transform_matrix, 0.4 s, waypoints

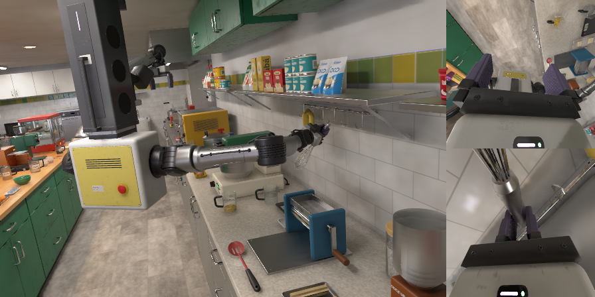R 462 -776 1302, 76 -64 10, 49 68 55, 20. L 507 28 1572, 0 0 -100, 0 -100 0, 94. Base. Camera -1070 -802 1588, 93 31 -21, 29 -95 -11
right matrix: 0.420 0.489 0.764 0.462 0.370 0.676 -0.637 -0.776 -0.828 0.550 0.103 1.302; gripper: 0.020
left matrix: 1.000 0.001 0.000 0.507 0.001 -1.000 -0.001 0.028 0.000 0.001 -1.000 1.572; gripper: 0.094
base: 0.000 0.000 0.000

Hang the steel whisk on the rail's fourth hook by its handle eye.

right matrix: 0.378 0.486 0.788 0.462 0.196 0.790 -0.581 -0.787 -0.905 0.374 0.204 1.294; gripper: 0.000
